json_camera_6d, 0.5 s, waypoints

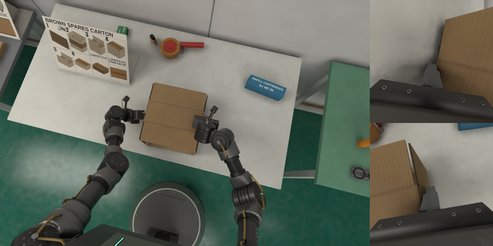R 103 -22 1152, 12 -28 95, 97 24 -6, 0. L -186 -44 1295, 72 -3 69, 69 2 -72, 0. Base. Camera 1271, 0 -22 -98
{"right": {"position": [0.103, -0.022, 1.152], "rotation": [0.209, -0.930, -0.301, 0.970, 0.236, -0.055], "gripper": 0.000}, "left": {"position": [-0.186, -0.044, 1.295], "rotation": [-0.007, -0.999, -0.035, 0.694, 0.021, -0.719], "gripper": 0.000}, "base": [0.000, 0.000, 0.000]}

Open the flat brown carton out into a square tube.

{"right": {"position": [0.091, -0.024, 1.152], "rotation": [0.210, -0.928, -0.307, 0.970, 0.238, -0.056], "gripper": 0.000}, "left": {"position": [-0.184, -0.043, 1.294], "rotation": [-0.007, -0.999, -0.038, 0.694, 0.022, -0.719], "gripper": 0.000}, "base": [0.000, 0.000, -0.001]}
